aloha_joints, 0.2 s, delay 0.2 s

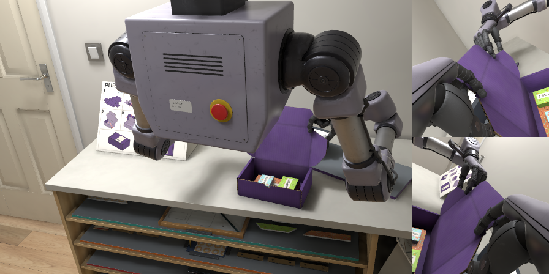R joints 14 14 83 -107 81 110, 483 -119 189, 5 40 -91, 33 86 40, 25, tips 14 18 124, 23 74 125, 5 44 75, -11 40 67, -27 38 59. L joints 14 14 83 -107 82 109, 483 118 190, 5 -41 -91, -32 86 -40, 26, tips 14 -18 125, 23 -74 125, 5 -44 75, -11 -40 66, -27 -38 59. Torso joints 634. Base. Camera -710 -360 829, 77 43 -47, 44 -89 -9
[0.249, 0.247, 1.446, -1.870, 1.431, 1.903, 0.27, 0.014, -0.018, 0.125, 0.023, -0.074, 0.125, 0.005, -0.044, 0.075, -0.011, -0.040, 0.066, -0.027, -0.038, 0.059, 0.241, 0.251, 1.456, -1.871, 1.419, 1.914, 0.26, 0.014, 0.018, 0.124, 0.023, 0.074, 0.125, 0.005, 0.044, 0.075, -0.011, 0.040, 0.067, -0.027, 0.038, 0.059, 0.634, 0.000, 0.000, 0.000]

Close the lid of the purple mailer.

[0.140, 0.253, 1.658, -2.029, 1.268, 2.248, 0.26, 0.016, -0.019, 0.125, 0.023, -0.075, 0.126, 0.005, -0.044, 0.075, -0.011, -0.040, 0.066, -0.027, -0.038, 0.059, 0.134, 0.256, 1.666, -2.030, 1.262, 2.261, 0.27, 0.016, 0.018, 0.125, 0.023, 0.075, 0.126, 0.005, 0.044, 0.075, -0.011, 0.040, 0.067, -0.027, 0.038, 0.059, 0.635, 0.000, 0.000, 0.000]
